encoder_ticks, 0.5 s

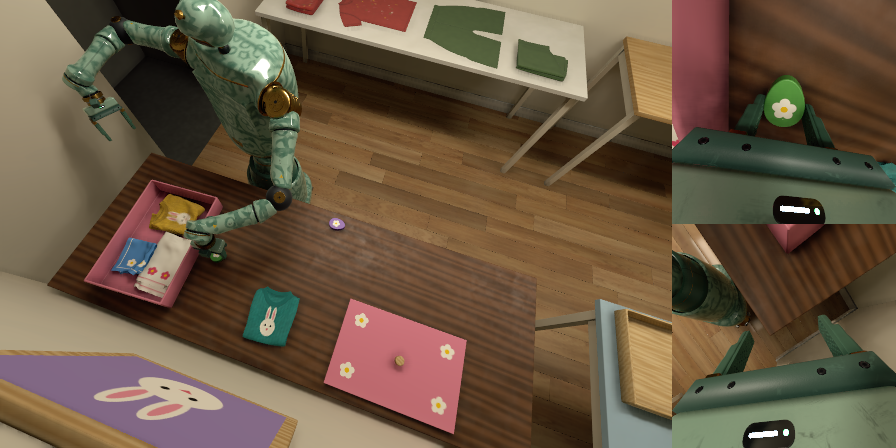R joints 78 79 -72 108 131 -85 -39, 449 -343 178, 12 43 -89, 99 -6 10, 90. L joints 62 35 -59 75 91 -107 -89, 566 272 18, 5 1 -100, -42 91 -1, 52. Torso joints 311. Base. Camera 607 836 1124, -36 -22 -90, -61 79 5
2933,2947,1233,3272,3536,1080,1606,90,2751,2446,1381,2902,3088,836,1032,52,311,0,0,2048

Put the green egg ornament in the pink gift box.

2933,2946,1233,3272,3536,1080,1606,90,2782,2459,1381,2934,3138,782,1075,48,311,0,0,2048
